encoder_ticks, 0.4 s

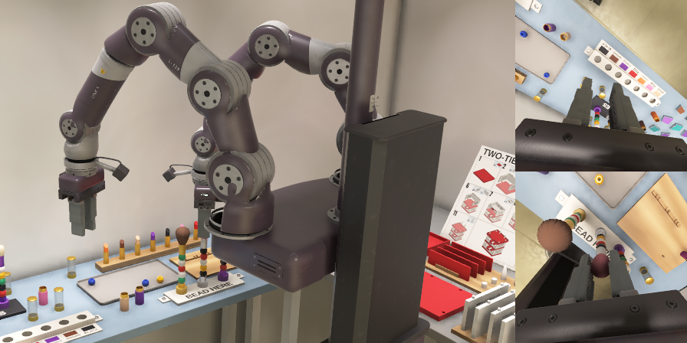R joints -31 21 43 93 0 22 165, 364 -6 157, 0 0 -100, 71 -70 0, 25. L joints 20 18 24 105 0 33 0, 395 311 242, -1 -1 -100, -34 94 0, 26. Torso joints 807. Base. Camera -883 1168 902, 64 -69 -33, -72 -69 5
1695,2285,2542,3105,2050,2304,3931,25,2276,2254,2324,3243,2050,2424,2043,26,807,0,0,2048

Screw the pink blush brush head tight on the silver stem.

1696,2287,2540,3105,2053,2306,3473,40,2276,2255,2324,3243,2050,2424,2043,26,807,0,0,2048
